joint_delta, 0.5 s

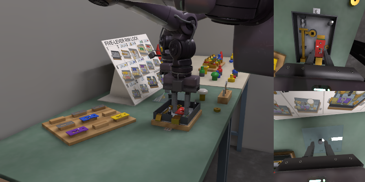R joints 96 19 -112 79 -71 9 -53, 539 -96 897, 0 0 -100, 38 -92 0, 34. L joints 101 26 -114 127 -69 -4 120, 322 78 900, 0 0 -100, -92 -38 0, 29. Torso joints 746. Base. Camera -214 708 1208, 74 -61 -28, -64 -77 -2

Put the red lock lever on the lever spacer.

L484496489489509482491471 B500500500
